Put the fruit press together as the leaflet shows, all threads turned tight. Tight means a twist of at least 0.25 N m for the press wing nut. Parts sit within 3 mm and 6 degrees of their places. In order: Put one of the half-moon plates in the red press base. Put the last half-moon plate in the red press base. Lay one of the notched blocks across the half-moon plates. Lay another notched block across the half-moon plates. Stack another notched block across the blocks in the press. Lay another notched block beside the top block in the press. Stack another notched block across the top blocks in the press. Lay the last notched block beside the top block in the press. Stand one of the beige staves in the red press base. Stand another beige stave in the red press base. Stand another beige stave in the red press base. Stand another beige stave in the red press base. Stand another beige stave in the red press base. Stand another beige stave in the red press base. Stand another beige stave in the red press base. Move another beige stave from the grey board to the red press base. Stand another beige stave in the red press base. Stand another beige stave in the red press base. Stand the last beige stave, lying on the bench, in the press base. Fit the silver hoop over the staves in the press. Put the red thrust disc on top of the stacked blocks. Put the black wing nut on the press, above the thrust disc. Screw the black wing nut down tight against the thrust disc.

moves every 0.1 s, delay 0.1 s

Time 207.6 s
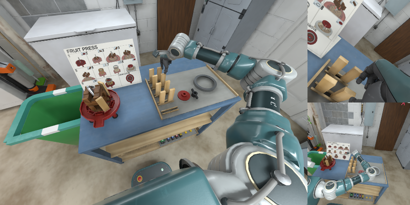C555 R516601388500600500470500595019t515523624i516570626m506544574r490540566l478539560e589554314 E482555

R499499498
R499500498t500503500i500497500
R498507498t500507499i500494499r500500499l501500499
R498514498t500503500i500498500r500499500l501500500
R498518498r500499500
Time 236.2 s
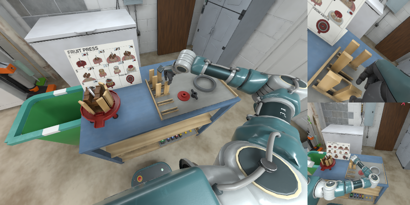C555 R521610371500600499470501596014t516527624i516567625m507544574r490540566l479539559e599560304 E482555

Rt500508498i501491498m500500499r500500499l500500499
Rt499496502i499504502m499500502r500500501l500500501
Rt499500501i499500501l501500501
Rt499500502i499500502r500500501
Rt500503500i500496500
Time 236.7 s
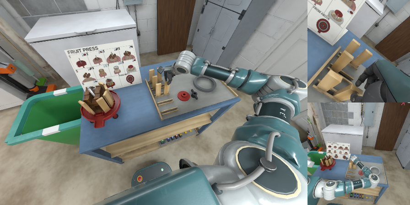C555 R521610371500600500470500596007t515531624i515563625m506543574r490541566l479539559e599561304 E482555

Rt500505500i500495500
Rt500505500i501494500
hold
Rt501504499i501494498m500500499
Rt501514495i502485494m500500497r500500497l500500498
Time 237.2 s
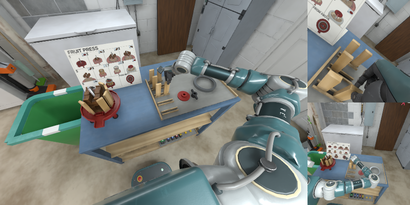C555 R521610371500600500470500596001t515534625i516558626m506543575r490540566l479539560e599561304 E482555

Rt503523490i504478489
Rt503525489i505477489m501500497r500500497l501500497
Rt503526489i505476489m501500497r500500497l501501497
Rm500500497
Rm500500497r500500497l500500498
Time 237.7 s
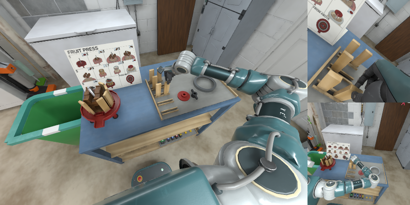C555 R521610371500600500470500596000t515536624i516557625m507544570r490540562l479540556e599561304 E482555

Rm500500497r500500497l500500498
R500498499
R500487499m500500497r500501497l500501498
R499473499
R499457499m500500497l500501498
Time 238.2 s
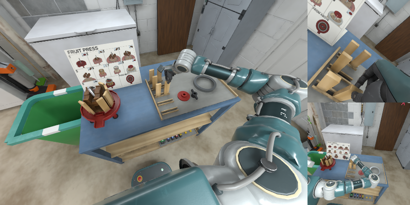C555 R521607371500600500470500596000t515536624i516557625m507544566r490541558l478540553e599560304 E482555

R499447498500500500500
R498441498m500501498r500501499l500501499
R495440497e493484509
R488442494e489482513
R479445489500501500500m500500499r499501499
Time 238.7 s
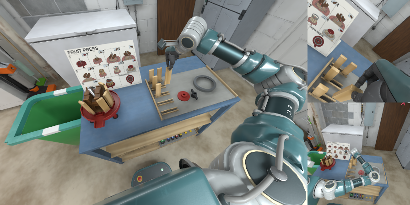C555 R520580371500600500471500596000t515536624i516557625m507545563r490542556l478542551e597554306 E482555

R465453481
R453462475500501500500
R444475470500502499500
R440484468e453484528
R438490467500502500500
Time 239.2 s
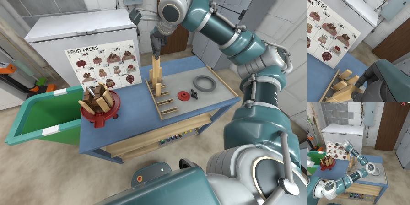C555 R502561362500600500473500596000t515536624i516557625m507545563r490543556l478542551e582546319 E482555

R439491466500502500500
R438491466500502500500e445476517
R438490467500502500500e447461509
R439490467500502500500e446458503
R439490466500502500500e443461498
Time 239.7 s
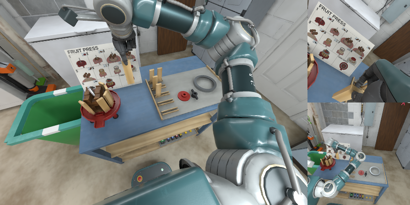C555 R468556344500600500476500597000t515536624i516557625m507545563r490543556l478542551e555533329 E482555

R439491467500502500500e440465493
R439491467e441464486
R439496467500502501500e442465480
R441503468501502501500e442478480
R450518473e448498486
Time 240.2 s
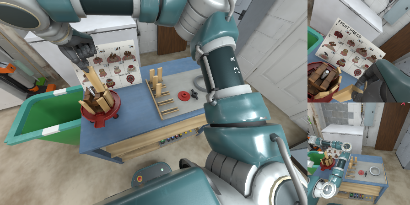C555 R437553328500600500480501598000t515536624i516557625m507545563r490543556l478542551e525514324 E482555

R462533479500501500500e459513493
R477546487e473521500
R488551492e484523504
R496554496
R500553498
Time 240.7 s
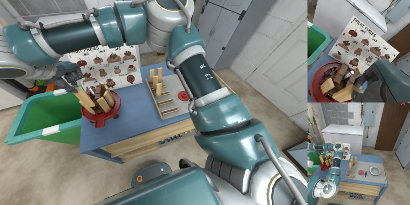C555 R422573321501600500481501598000t515536624i516557625m507545563r490543556l478542551e506519321 E482555

R501545498e496531508
R501534498
R500519499t505525490
hold
hold
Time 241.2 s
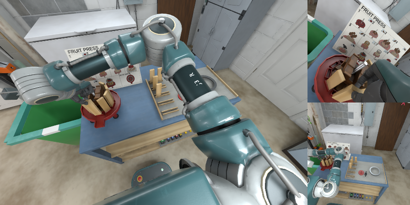C555 R422590321500600500481500598000t515536624i516557625m507545563r490543556l478542551e504530324 E482555

hold
R499504505501501501500
R498510510
R499514509501501500500
R500513504
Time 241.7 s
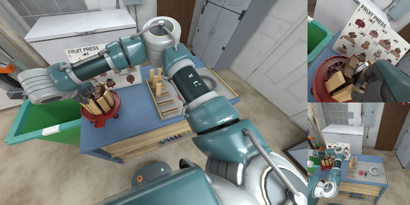C555 R422593323500600500482500598000t516536624i516557625m507545563r490543556l478542551e504532325 E482555

R500514499e498514502
R500515498e501521504
R500510498e500519503
Re500508501
hold
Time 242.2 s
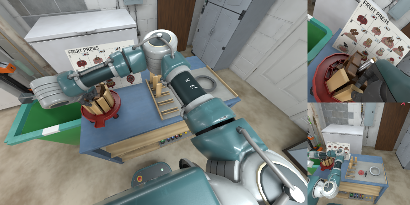C555 R422599324500600501483499598000t516536624i516557625m507545563r490543556l478542551e504539326 E482555

hold
Rt501513496i502487496
R500499499t501500500i500499500
Rt500499500i500501500
R500498499t500499500i500501500
R500487499t500499499i500502499
R503477501t500501499i500499499
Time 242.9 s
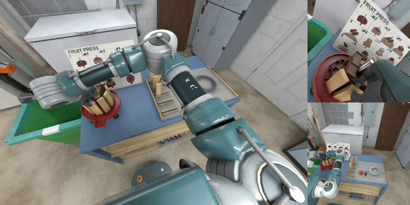C555 R422598324500600501483499598003t516534625i516559626m507545562r490543556l478542551e504539326 E482555

R520479509500499500500t500496499i499505499m500500501r500500501l500500501
R540489519500498500500t500492500i499508500m500499505r500500503l500498504
R555498527m500499504r500499504l500499503e559496516
R560501530500498500500m500499507r500498507l501498505e566498513
R561503530500497500500r500499504l501500503e570501508
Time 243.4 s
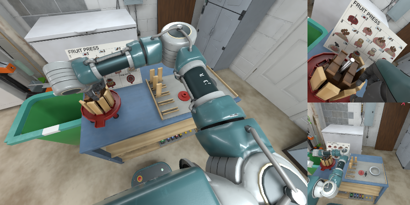C554 R432591329500600501481499598011t516529624i515565625m507544565r490542558l478540553e520535330 E482555

R560504529499497500500m499501504r500501503l500501503e570504502
R559503529499498499500m499500502r500500502l500500502e570505497
R559503529500498499500m500500502r500499503e567505491
R559503530500497499500m500500502e567508486
R560504530m500500502l501500501e567507480
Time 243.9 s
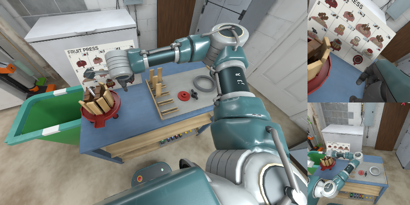C555 R466593346500600501476499597015t516526624i515567625m506543572r490541565l478540558e554537330 E482555

R560503530500498500500m500500502l501500501
R559504529500498500500
R557504528500497500500l500499501
R552508526
R536515518500499500500e526507481
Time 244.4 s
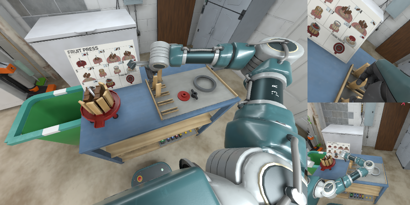C555 R496595361500600500472500596015t516526624i515567625m506543574r490540566l479539559e584542317 E482555

R519520509
R505514502500499499500
R501506499
hold
hold
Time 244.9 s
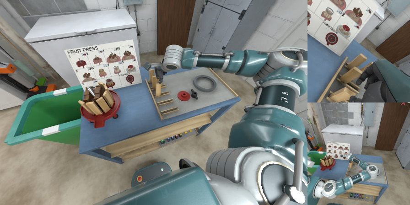C555 R507602367500600500470500595015t516526624i515567625m506543574r490540566l478539560e591544312 E482555

R499508498
R498516498
R498520498
R499516498
R499510498
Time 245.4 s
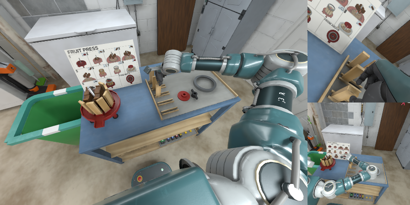C555 R507607367500600500470500595015t516526624i515567625m506543574r490540566l478539560e591546313 E482555

hold
R499500499
Rt499501500i500498500
Rt499503500i500496500
Ri500496500
Rt500503500i500495500
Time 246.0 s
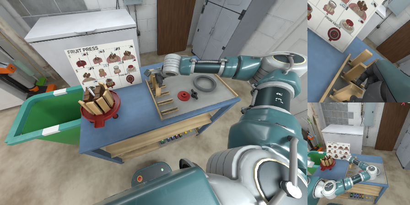C555 R507610367500600500470500595012t515527624i515565625m506543574r490540566l478539560e590547313 E482555

Rt500503500i500495500
Ri500495500
Rt500503501i501495500
Rt500503501i501495500
Rt500504500i501495500
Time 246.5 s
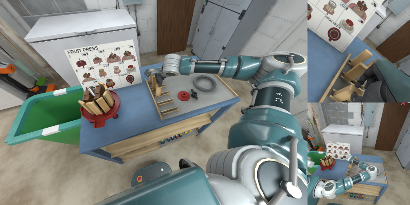C555 R507610367500600500470500595004t515531624i516558626m506543574r490540566l478539560e590547313 E482555

Ri500498500
Rt501510497i501491497m500500499r500500499l501500499
Rt502519493i503482492m500500497r500500497l501500497
Rt503526490i505475488
Rm500500497r500500497l501500497
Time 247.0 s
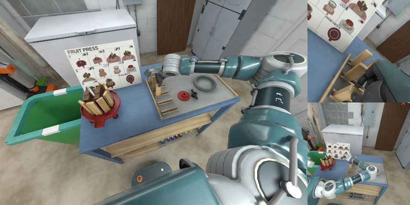C555 R507610367500600500470500595000t515534624i516555625m506543572r490540564l479539558e590547313 E482555

Rm500500497r500500497l501501497
Rt503525490i505476488m500500497
Rm500500497r500500497l500500498
R499497498m500500497r500501497l500500498
R499486498
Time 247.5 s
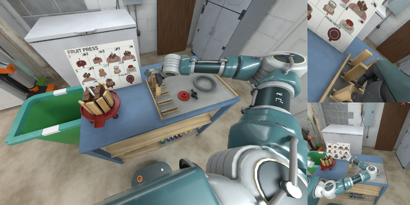C555 R507610367500600500470500595000t515534624i516555625m507544568r490540560l479539554e590547313 E482555

R497473498500499500500m500500497r500501498l500501498
R484463494500493500500
R468459489500486500500e489483508
R453461483500479500500m500501498r500501499l500501499e479481514
R444464480500474500500e473483517
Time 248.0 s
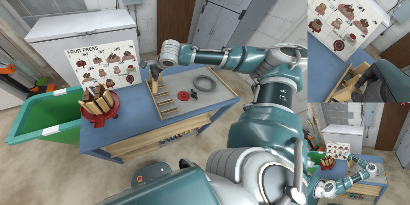C555 R498595364500600500458500591000t515534624i516555625m507544565r490541557l478540552e588543314 E482555

R440467479500472500500e469484518
R440467479500472500500r500501499l500501499e465485518
R441467479500472500500e461486517
R440467478499472501500e458488516
R440468478499472501500e454490515
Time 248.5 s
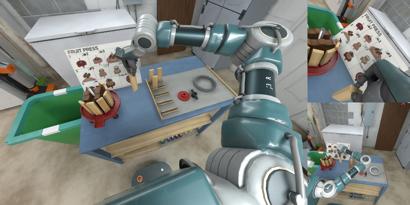C555 R469578354501600500420500560001t515534624i516555625m507545563r490542556l478542551e571534324 E482555

R440468478500472501500e450491513
R440468479500472500500e445494511
R441468479500472500500e443494507
R441468478500472501500
R440468478500472501500
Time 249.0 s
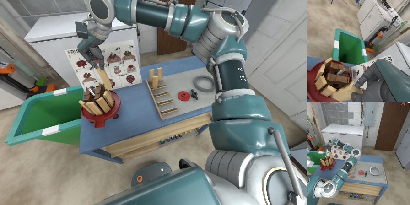C555 R438562344501600500401501514001t515534624i516555625m507545563r490542556l478542551e544529330 E482555

R440468478500472501500
R440471478500472500500
R442484479501473500500e424492475
R446500480501475500500e428491468
R460522485501481501500e450503476
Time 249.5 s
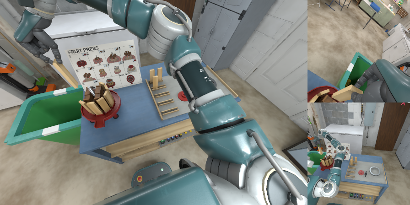C555 R408550334501600500406500466001t515534624i516555625m507545563r490542556l478542551e508526324 E482555

R476539491500488501500e473517489
R491552497500495501500e493527504
R499555499e503528510
R502556499
R501554499
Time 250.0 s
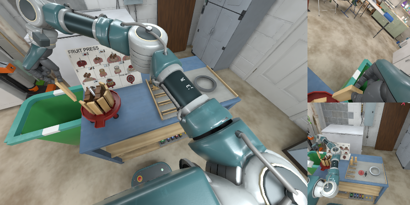C555 R399569331500600500412500452001t515534624i516555625m507545563r490542556l478542551e495533320 E482555

R500547499
R500536498
R501520498
R501508499
hold
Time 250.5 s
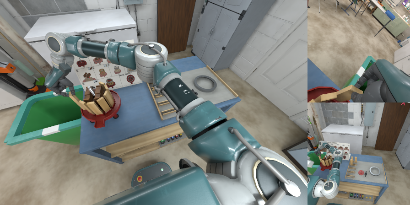C555 R399590331500600500412500452001t515534624i516555625m507545563r490542556l478542551e497545323 E482555

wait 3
R501499498
hold
R501499499
hold
hold
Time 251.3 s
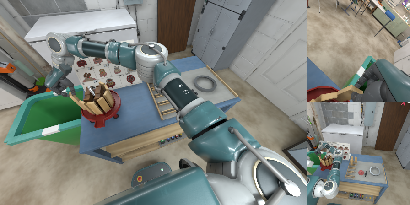C555 R399590331500600500412500452001t515534624i516555625m507545563r490542556l478542551e497546323 E482555

hold
R506505502501502501500e510499504
R511510504502505502500
R510513504
R505513500
R500515498
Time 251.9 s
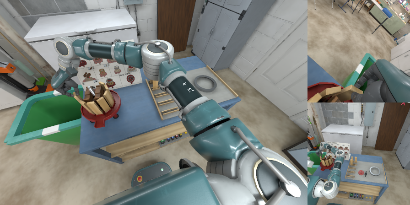C555 R402594332498600502410499456001t515534624i516555625m507545563r490542556l478542551e502546325 E482555

R499515498
R499509499
R500503499
hold
hold
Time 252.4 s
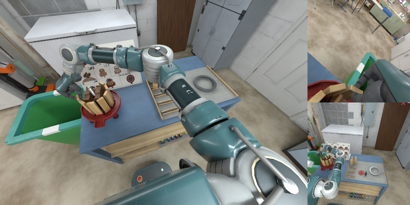C555 R402599333498600502410499456001t514534624i516555625m507545563r490542556l478542551e502549326 E482555

R501501499500500500500t502513496i502487495
R501500499t501500500i500499500
Rt500499500i500501500
R500498498t500499500i500501500
R500486498t500499500i500502500
R502470499t500501500i500499500
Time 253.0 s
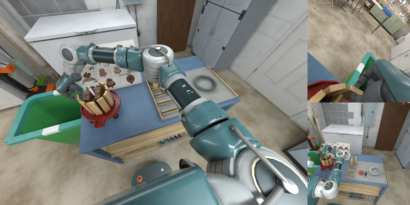C555 R402598333498600501410499456004t514532624i516557626m507545563r490542556l478542551e502549326 E482555

R509456503501501501500t500495499i499506499m500500501r500500501l500500501e507475503
R519453508502501501500t500490500i499512500m500498504r500500503l501498504e520472505
R537466518504502502500t500485500i499517500m500497505r500499503l500499503e537481512
R554487526506502502500i500514500m500500505r500498507l500499504e557494515
R564504532507503503500t501494500m500500504e566502515
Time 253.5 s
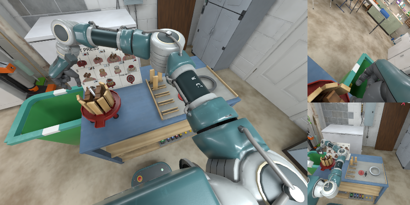C554 R410581336496600505410499457017t514523624i515569626m507543567r490542559l478541554e511539329 E482555

R566513531507503503500i500503500m500501506r500500504l501498504e567507510
R565516530506502503500r500500502e564511505
R563517530506502502500r500500502l501499503e562513499
R562516531507503502500e558513495
R563516530507503502500e556512491
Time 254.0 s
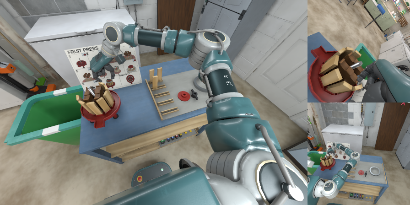C555 R442586353491598517408498462028t515517624i515576626m507544574r490540565l479539558e545541332 E482555

R563515530507503502500
R563516530507502502500
R563516531507502502500e546514482
R563516531507503502500e542511480
R562515530507503502500
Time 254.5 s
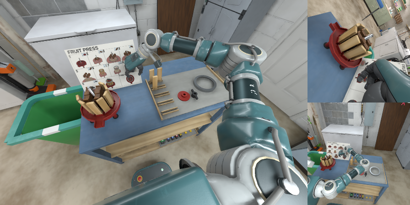C555 R475594369488595530406499466028t515517624i515576626m507544574r490541566l479539559e572548325 E482555

R558516528506503501500
R545516522505502501500
R529516514504501500500
R513510505
R503503501
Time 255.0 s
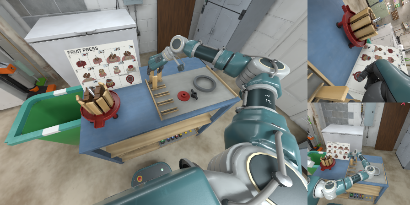C555 R501602382487591540405500470028t515517624i515576626m507544574r490541566l479539559e586554316 E482555

hold
hold
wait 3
R498499498
hold
hold
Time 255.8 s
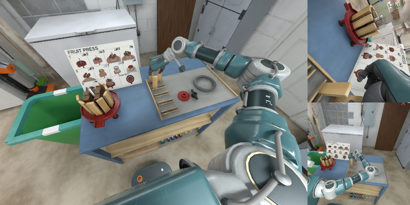C555 R502603383488591540405500470028t515517624i515576626m507544574r490541566l479539559e586555316 E482555

hold
R500507499
R500515499500501501500e500503500
R500520499
R500517499
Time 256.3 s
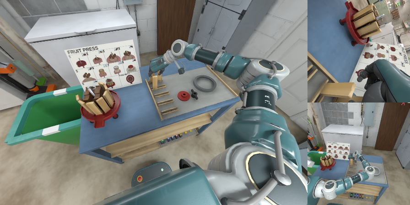C555 R502607383487591540404500471028t515517624i515576626m507544574r490541566l479539559e586555316 E482555

R499510498
hold
hold
Rt500503500i500497500
Rt500505500i500495500
Ri500495500
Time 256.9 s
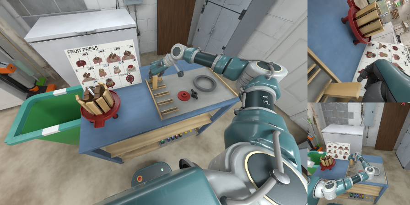C555 R502611383487591540404499471026t515518624i515575626m507544574r490541566l479539559e586556316 E482555

Rt500504500i500495500
Rt500504500i500495500
Rt500504500i500494500
Rt500501500i500498500
Rt500510498i501489497m500500499r500500499l500500499
